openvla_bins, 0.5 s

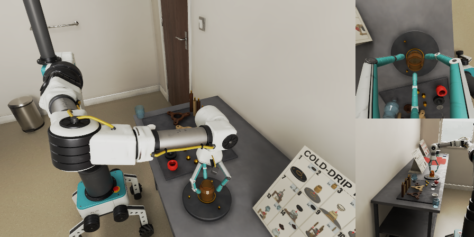R 111 248 779, 5 82 56, -90 -21 38, 66, tips 0 -40 199, 34 20 199, -34 20 199. Base. Camera 1497, -5 -82 -57

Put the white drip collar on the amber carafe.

108 77 127 128 128 128 99 128 128 129 128 128 128 128 128 128 128 128 128
